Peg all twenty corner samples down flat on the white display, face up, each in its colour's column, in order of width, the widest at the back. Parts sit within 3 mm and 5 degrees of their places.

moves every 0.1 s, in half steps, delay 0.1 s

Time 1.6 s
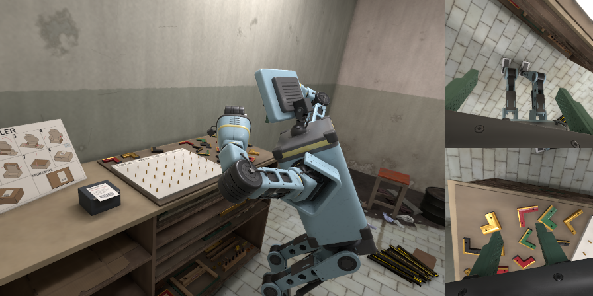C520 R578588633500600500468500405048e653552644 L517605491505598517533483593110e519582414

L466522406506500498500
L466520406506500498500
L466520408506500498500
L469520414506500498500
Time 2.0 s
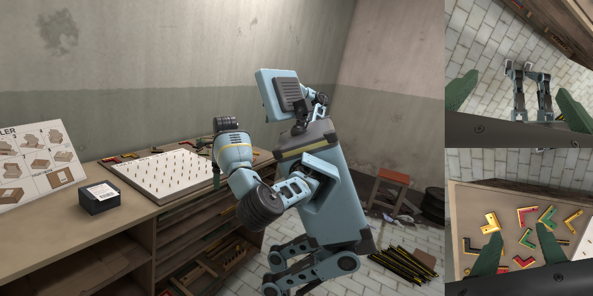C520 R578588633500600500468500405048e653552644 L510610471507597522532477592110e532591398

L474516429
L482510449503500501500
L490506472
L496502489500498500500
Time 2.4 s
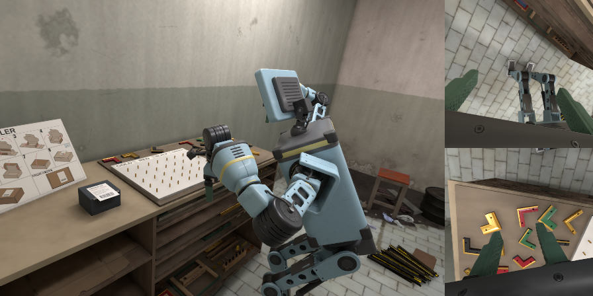C520 R578588633500600500468500405048e653552644 L505613457507597525532474591110e543595390

hold
L500500500500500500500
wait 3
R501500504500504500500
R503502508500510500500
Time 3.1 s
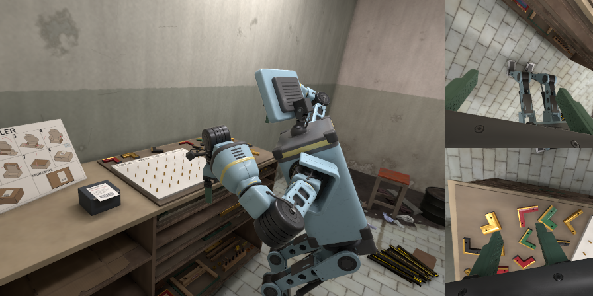C520 R578588633500600500468500405048e653552644 L504613457507597525532474591110e544596390

R507504512501516502500
R510504516501522502500
R511506519501530502500
R513508525503536501500
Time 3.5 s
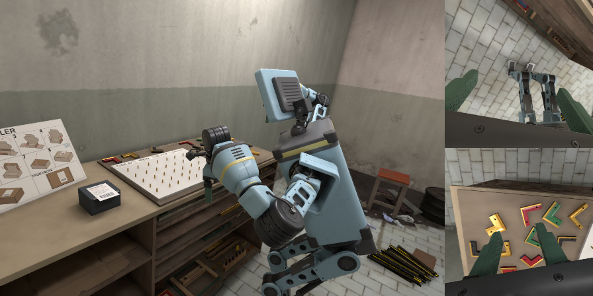C520 R580589635499600500457500410048e654553644 L504613457507597525532474591110e544596390

R517510528503540501500
R520510531501544502500e522520503
R522512532501550502500e525524504
R523516534499556503500e527526503
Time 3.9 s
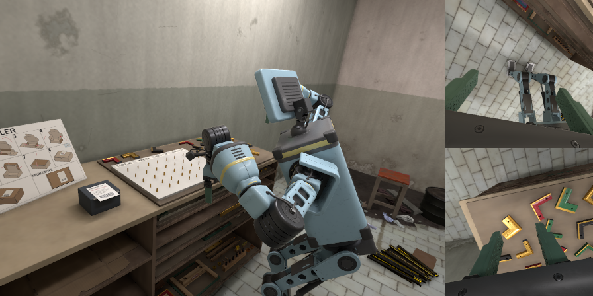C520 R583591641498600502432500426048e659556644 L504613457507597525532474591110e544596390

R524520536499560504500e527526503
R526522535499562504500e527528503
R526526535499564503500e525530504
R526530535498566501500e523534504 L500502500
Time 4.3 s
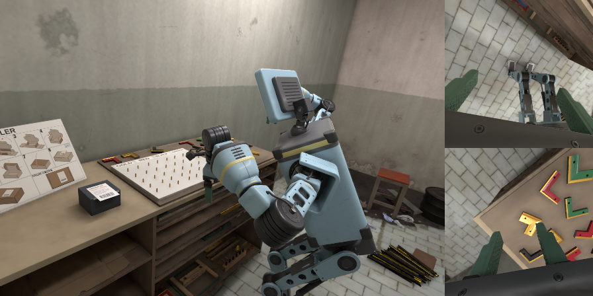C520 R589595649496600502407497463048e665562644 L504613457507597525532474591110e544595390

R525530533496568501500e521536505
R524532532496570501500e521538505
R522536530496570501500e519538506
R519538529496568501500e515540507
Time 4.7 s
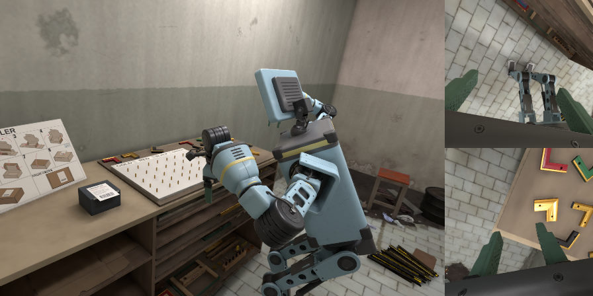C520 R594602656496600501401495513048e669570645 L504613457507597525532474591110e544596390

R518538525496566501500e513540506
R515540522497566499500e509540507
R511540519497566499500e505538509
R508538516496562499500e503534508
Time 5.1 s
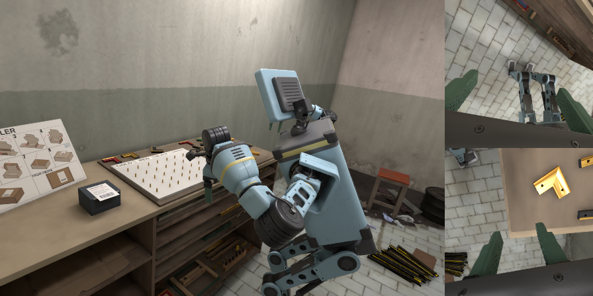C520 R598609661495600501416496555048e673579647 L504613457507597525532474591110e544596390

R505538515496560499500e501536508
R503538514497558499500e499536509
R500536513499554498500e497534510
R499534509499550496500e495532510
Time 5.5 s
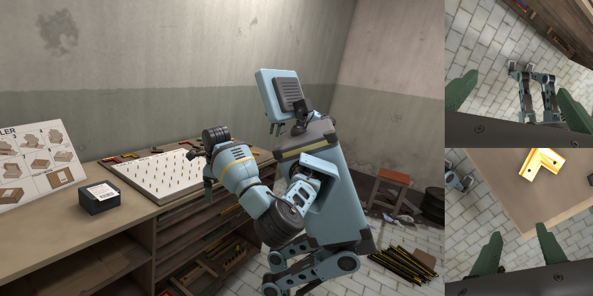C520 R599619665496600500455498589048e673587649 L504613457507597525532474591110e544596390

R498530507499548496500e495526508
R498528505499544498500e496524506
R498524505499538498500e496524506
R495520504499534498500e494520506
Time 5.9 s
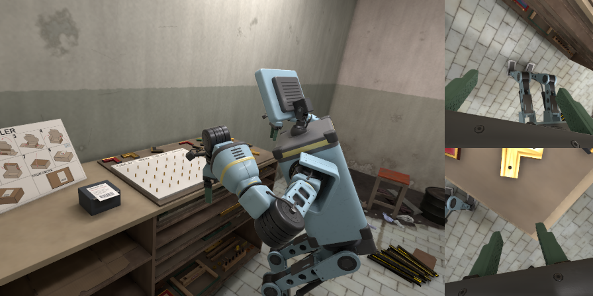C520 R599625667498600500485500599048e672593650 L504613457507597525532474591110e544596390

R495518504499530498500e493512505
R494516502500524500500e495512504 Le501498502
R496512501502520499500e497512503
R498510501502516499500e499510503
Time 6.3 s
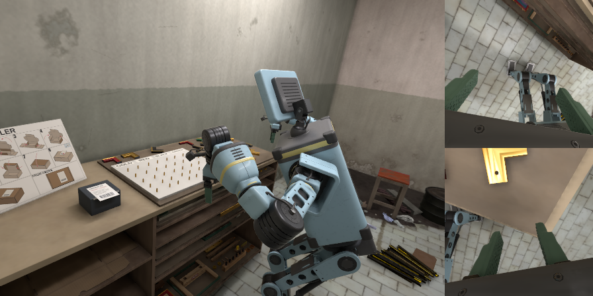C520 R598630667499600500512500599048e671596651 L504613457507597525532474591110e544596390

R498508501499510498500
R499502503500506500500
hold
R500500500
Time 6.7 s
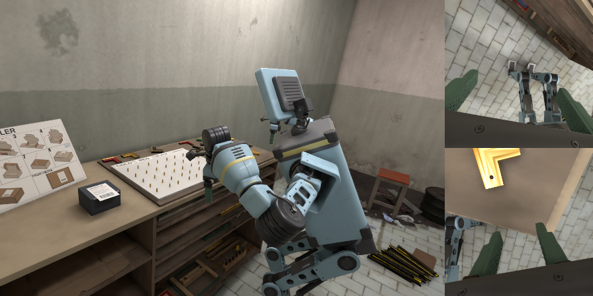C520 R598631668500600500521500598048e670597652 L504613457507597525532474591110e544595389

hold
hold
B503499504
B513496517
B527492534
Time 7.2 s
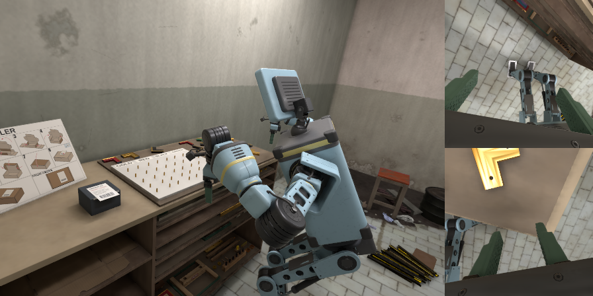C520 R597631668499600500520500598048e670597652 L504613456507597525532474591110e544595389

B540488549
B549486560
B553486565
B551486563
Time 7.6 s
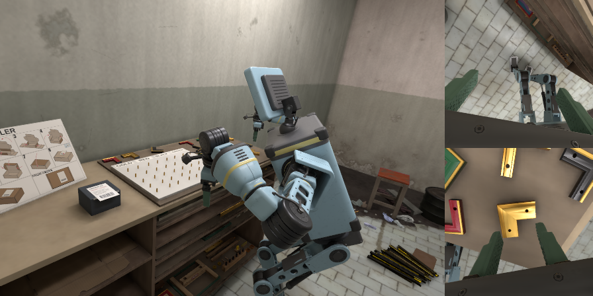C520 R563631672499600500507500600048e637597666 L500613450503597526519474595110e549595389

B545487557
B535490545
B522494528
B509498511
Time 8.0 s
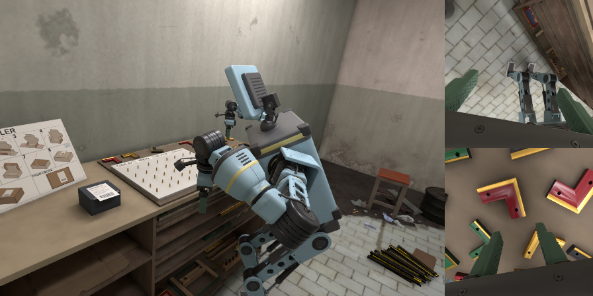C520 R520632671500600500490500599048e594597678 L495613442499597526503474597110e554595389

hold
hold
hold
hold
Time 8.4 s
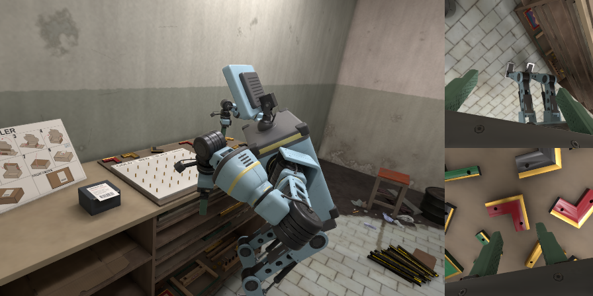C520 R516631670500600500488500599048e590597678 L495613440499597526501474597110e555595389

hold
hold
R502504499
R506528500
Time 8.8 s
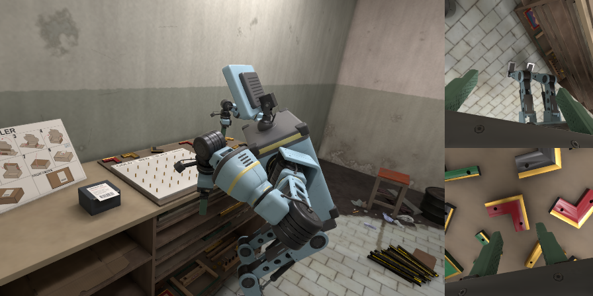C520 R516631670500600500488500599048e590597678 L495613440499597526501474597110e555595389

R513554500
R513576500
R509586501e517502494
R504574501
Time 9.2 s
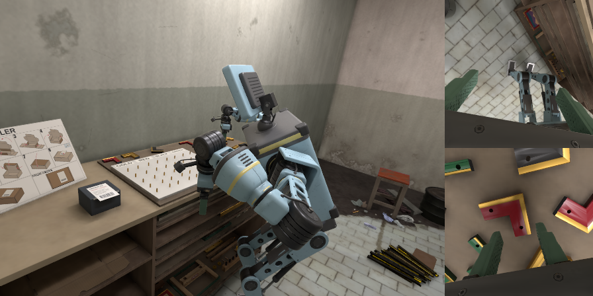C520 R518642670500600500488500599048e594597677 L495613440499597526501474597110e555595389

R500550500
R500526500
hold
R500500500
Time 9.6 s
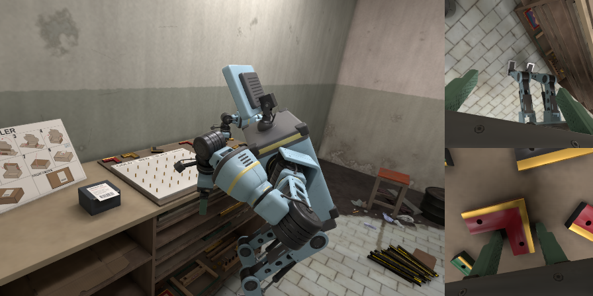C520 R518654670500600500488500599048e595597677 L495613440499597526501474597110e554595389

R500500500500500500460
R500500500500500500460
R500500500500500500460
hold
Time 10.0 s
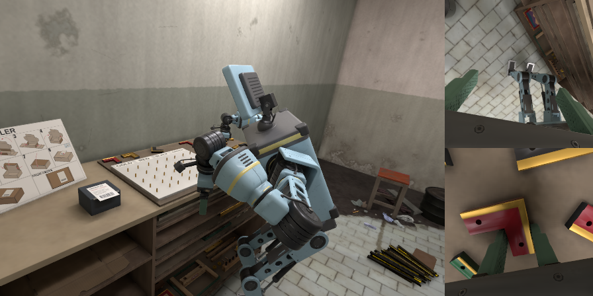C520 R518654670500600500488500599031e595597677 L495613440499597526501474597110e554595389

R500496500
R500476500
R496452495
R481434477
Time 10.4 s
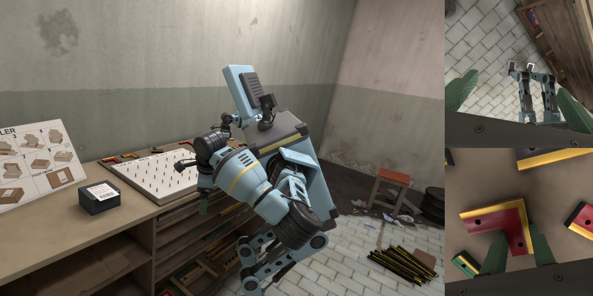C520 R518652670499600500488500599030e595597677 L495613440499597526501474597110e554595389

R465430455
R450446437
R440464424499502498500
R434482418
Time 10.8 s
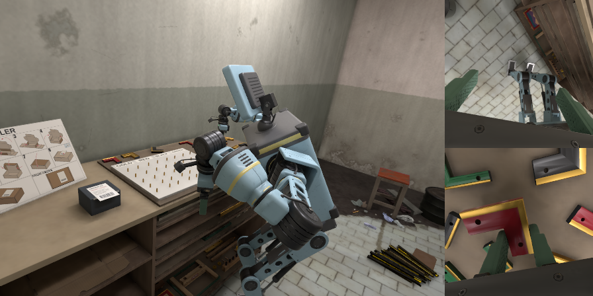C520 R513639663499600500488499599030e585597679 L495613440499597526501474597110e554595389

R433494416500502500500
R432500414
R432500414
R433500416498502501500e391502480
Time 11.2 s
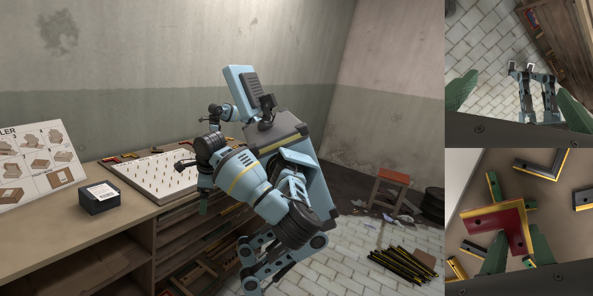C520 R497636643500600500490500599030e562599680 L495613440499597526501474597110e554595389

R433500416e397498474
R431498415501502502500e396498466
R433500416
R431500415
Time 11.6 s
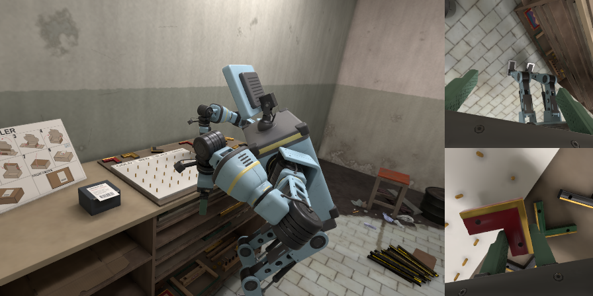C520 R482636625500600500491500600030e538599674 L495613440499597526501474597110e555595389

R433500416500502500500
R433500416
R432500414
R433502416499502503500
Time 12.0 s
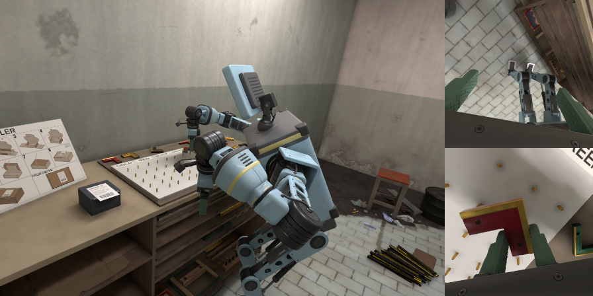C520 R469636609500600500492500600030e517599662 L495613440499597526501474597110e554595389

R433506416e432494425
R431512416e436494419
R434518418e445498420
R437520421500502500500
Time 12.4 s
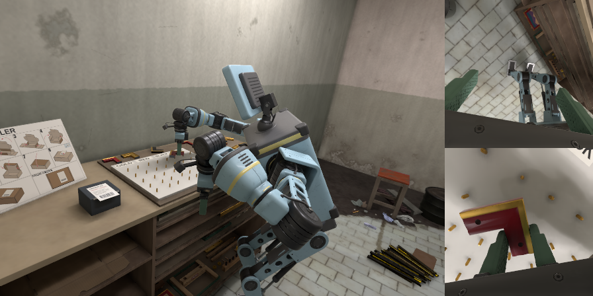C520 R454637590500600500493500600030e501599645 L495613440499597526501474597110e554595389

R442518428
R452510443
R467504461499500503500
R485500482
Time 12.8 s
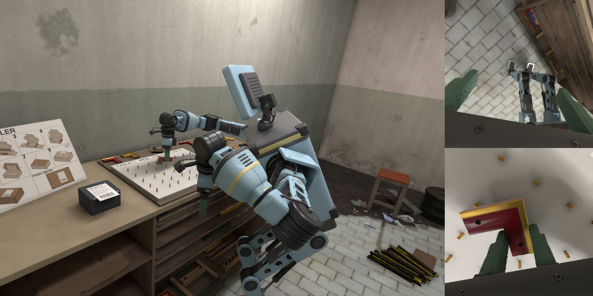C520 R441641573501600500494500600030e492599627 L495613440499597526501474597110e554595389

R496500495
hold
hold
R501516502
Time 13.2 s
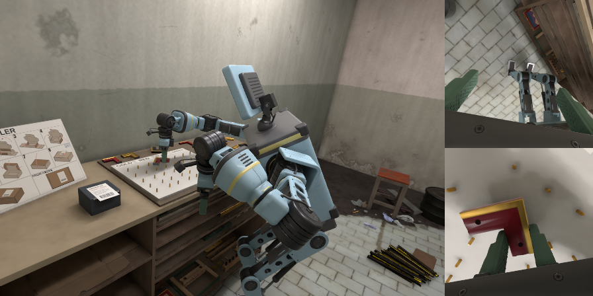C520 R438641570500600500494500600030e491599625 L495613440499597526501474597110e554595389

R501528504
R501528504
R500520500
R499518498
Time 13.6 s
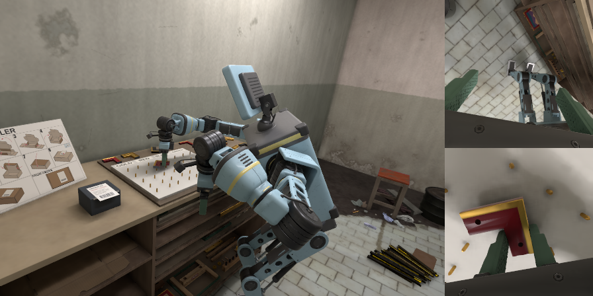C520 R438645570500600500494500600030e491601626 L495613440499597526501474597110e554595389

R500518500
R500524500
R500530500501500497510
R500524500501500497507
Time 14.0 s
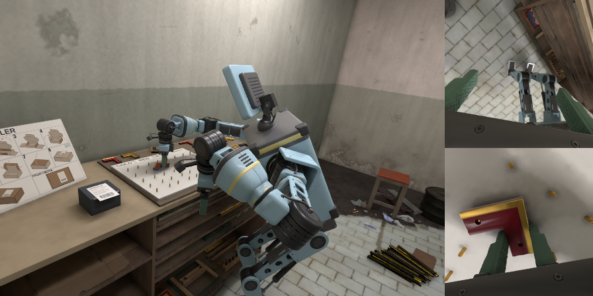C520 R438649570500600500494500600031e491602626 L495613440499597526501474597110e554595389

hold
hold
R500500500
R500472500
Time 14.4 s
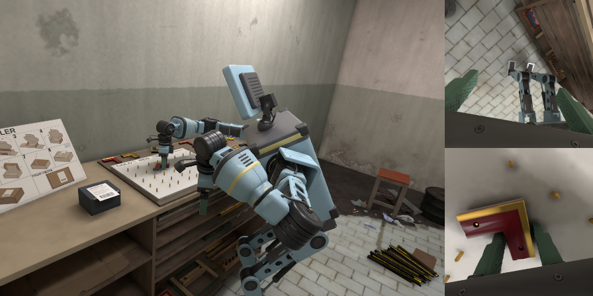C520 R438651570500600500494500600039e491604625 L495613440499597526501474597110e554595389

R498446501501500502500
R484456497499500503500
R473488497
R476516498502500499500
